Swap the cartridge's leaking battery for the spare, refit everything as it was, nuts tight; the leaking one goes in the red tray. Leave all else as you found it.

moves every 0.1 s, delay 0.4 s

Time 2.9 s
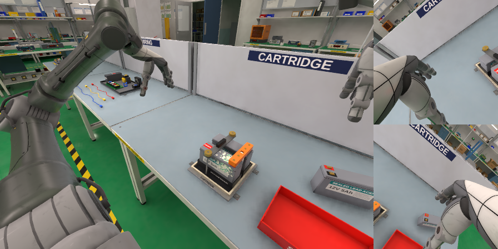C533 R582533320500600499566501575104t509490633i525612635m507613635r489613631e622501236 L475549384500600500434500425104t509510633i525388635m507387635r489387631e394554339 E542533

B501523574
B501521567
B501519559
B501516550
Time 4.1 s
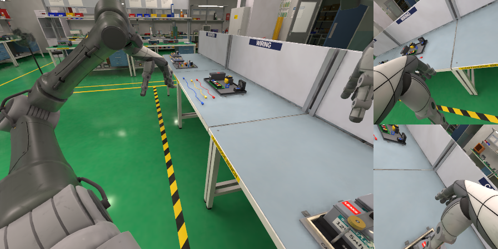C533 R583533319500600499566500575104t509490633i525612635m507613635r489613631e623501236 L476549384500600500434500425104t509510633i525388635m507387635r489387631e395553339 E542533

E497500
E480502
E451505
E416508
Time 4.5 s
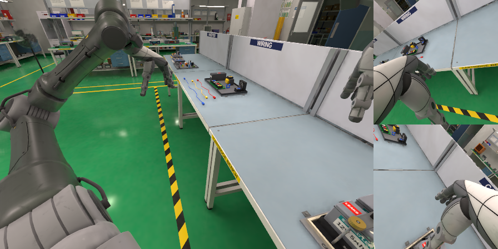C533 R582533319500600500566501575104t509490633i525612635m507613635r489613631e622501236 L475549384500600500434500425104t509510633i525388635m507387635r489387631e394553339 E542533

E384511
E361513
E349514
E351514
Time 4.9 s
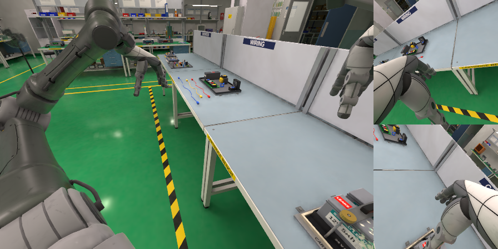C533 R576533325500600500561500579104t509490633i525612635m507613635r489613631e621500244 L465549382500600500439500421104t509510633i525388635m507387635r489387631e387553332 E538533

E365512
E391510
E427507
hold
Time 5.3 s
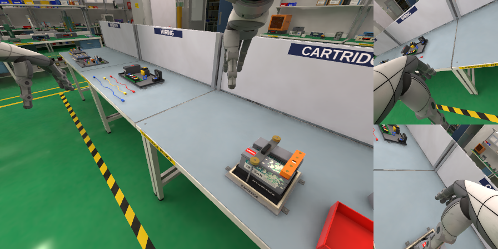C536 R518531349500600499514501599104t509490633i525612635m507613635r489613631e597499301 L393548344500600500486500401104t509510633i525388635m507387635r489387631e350552262 E508536

hold
hold
hold
hold
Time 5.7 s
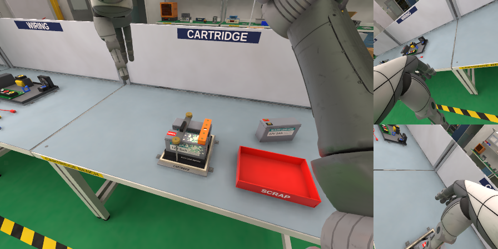C539 R457530342500600500465501594104t509490633i525612635m507613635r489613631e549498338 L350547278500600500535500406104t509510633i525388635m507387635r489387631e352551185 E480539

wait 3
R500500497498500502500
R498502492495501504500e501500500
R495504486492502507500e504498499
R493504479488503510500e506497499
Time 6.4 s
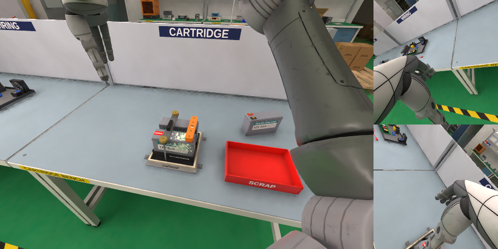C539 R451530340500600500460501592104t509490633i525612635m507613635r489613631e543498341 L348547269500600500540500409104t509510633i525388635m507387635r489387631e355551177 E476539

R491504473484504513500e507497499
R489503468479506515500e509497499
R488502463474508516500e511497498
R488497459468512517500e513497498
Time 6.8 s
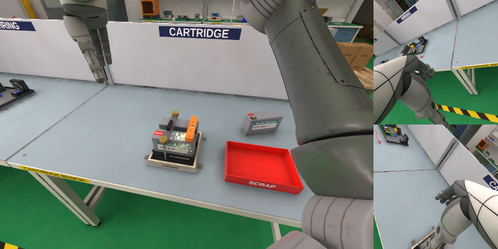C539 R449531336495600494461504592104t509490633i525612635m507613635r489613631e544498341 L348547269500600500540500409104t509510633i525388635m507387635r489387631e355551177 E476539

R487490457462516518500e515496498
R487483458456521518500e517496498
R487475464451526517500e518497497
R486467473445531516500e520497497
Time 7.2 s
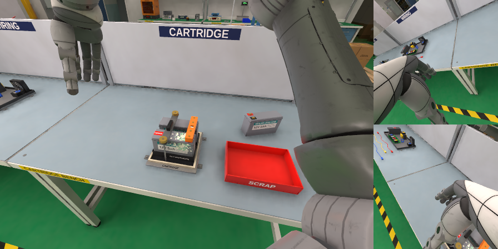C539 R443533323475591468466522591104t509490633i525612635m507613635r489613631e548496340 L348547269500600500540500409104t509510633i525388635m507387635r489387631e355551177 E476539

R486460487440535514500e521497496
R487456505434539513500e523498496
R490455526430543512500e525499496
R497457548427546511500e527500496
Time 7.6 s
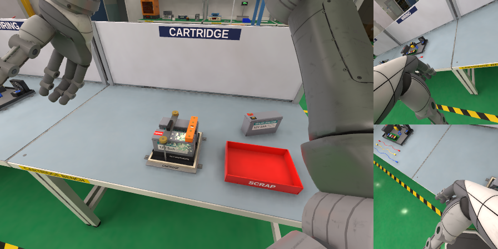C539 R436525305443552437480565573104t509490633i525612635m507613635r489613631e554494338 L348547269500600500540500409104t509510633i525388635m507387635r489387631e355551177 E476539

R507463567426547511500e529501495
R519472582426546513500e532504495
R533482590429546515500e534506494
R548494593433545515500e536509493
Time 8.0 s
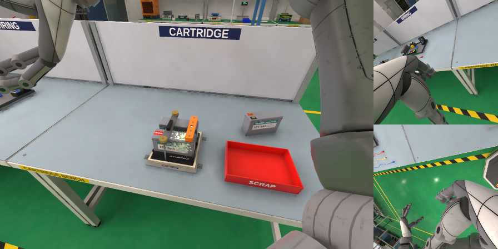C539 R428506307408488462486599502104t509490633i525612635m507613635r489613631e564491336 L348547269500600500540500409104t509510633i525388635m507387635r489387631e355551177 E476539

R560502587438543517500e537511492
R569513579441542516500e538512491
R575524568444540516500
R577535555448538514500
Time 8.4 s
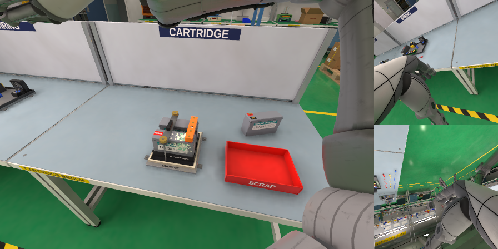C539 R434494341415478548449556434104t509490633i525612635m506613635r489613631e576492333 L348547269500600500540500409104t509510633i525388635m507387635r489387631e355551177 E476539

R576542540451537512500e533512487
R574547526453535510500
R570550513457532509500
R564549502460530507500
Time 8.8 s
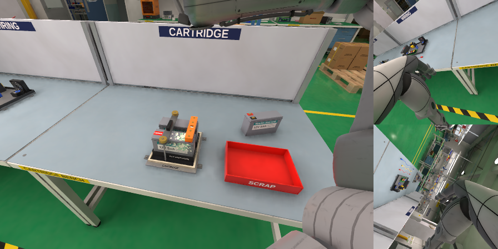C539 R461500376457525586410489458104t509490633i525612635m506613635r489613631e592497329 L347547269500600500540500409104t509510633i525388635m507387635r489387631e355551177 E476539

R557547492463527505500
R550542485467524503500
R543537481471521502500
R536531480475517501500
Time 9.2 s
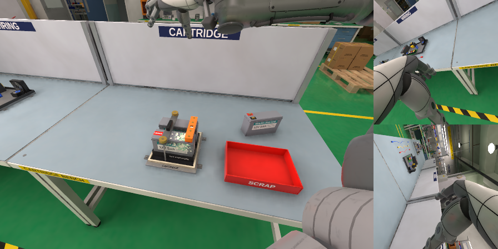C539 R492521388487574566408466520104t509490633i525612635m506613635r489613631e606502323 L347547269500600500540500409104t509510633i525388635m507387635r489387631e354551177 E476539

R528525481479514501500
R522519483483511500500
R516513487488508500500
R510507491492505499500
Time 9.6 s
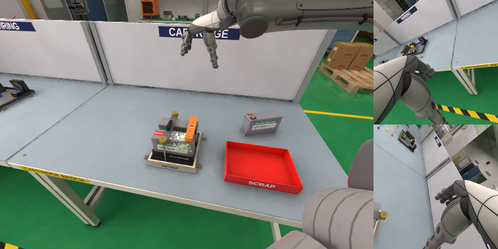C539 R511538383498595532422478559104t509490633i525612635m506613635r489613631e615506317 L347547269500600500540500409104t509510633i525388635m507387635r489387631e354551177 E476539

R505503495
hold
hold
hold
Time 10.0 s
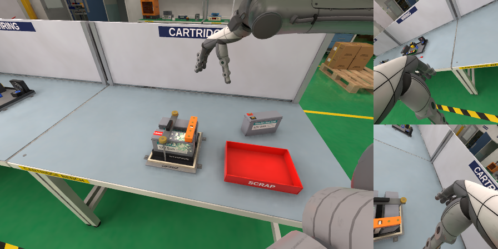C539 R521548375499600505435496576104t509490633i525612635m506613635r489613631e619508314 L347547269500600500540500409104t509510633i525388635m507387635r489387631e354551177 E476539

hold
hold
R501498499
hold
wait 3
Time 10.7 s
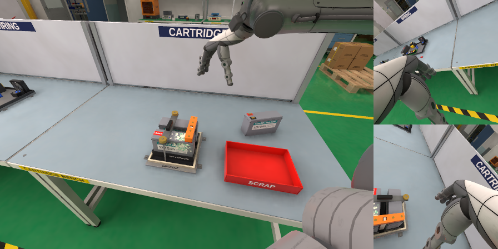C539 R523550373500600500437500578104t509490633i525612635m506613635r489613631e619508314 L347547269500600500540500409104t509510633i525388635m507387635r489387631e354551177 E476539

L501500500500501500500
L502502502500503500500e499502503
L503504505500506500500e498505506
L504507508499509500500e496509511
L505508512499512500500e494510516
L507510517499515500500e494512519
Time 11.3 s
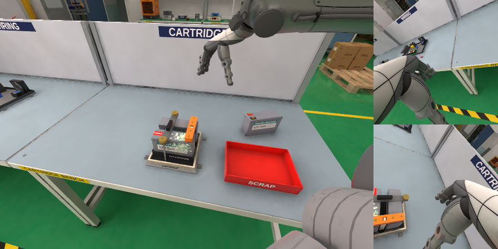C539 R523549373500600500437500578104t509490633i525612635m506613635r489613631e619508314 L347547269500600500540500408104t509510633i525388635m507387635r489387631e354551177 E476539

L511511521499518500500e493514526
L515511526500521500500e493515531
L518511530500525501500e493514536
L523509535501528502500e494511540
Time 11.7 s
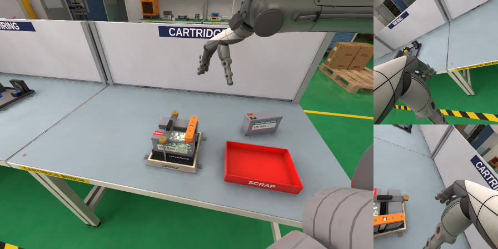C539 R523549373500600500437500578104t509490633i525612635m506613635r489613631e619508314 L348549272500600499531499405104t509510633i525388635m507387635r489387631e353554181 E476539

L529508539501530504500e495509546
L534504544502532504500
L540504548502534502500
L546504554502535497500e504504568
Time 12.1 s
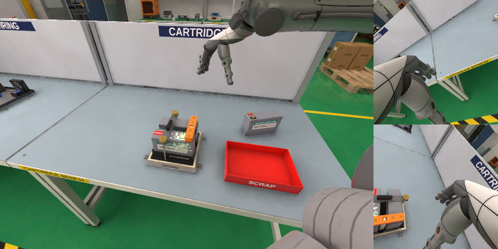C539 R523549373500600500437500578104t509490633i525612635m506613635r489613631e619508314 L354554283499600497500497400104t509510633i525388635m507387635r489387631e350559193 E476539

L553502558501536494500e510501576
L561499559501537493500e516496578
L570495557501537494500e523490580
L576492552501536495500e530483579
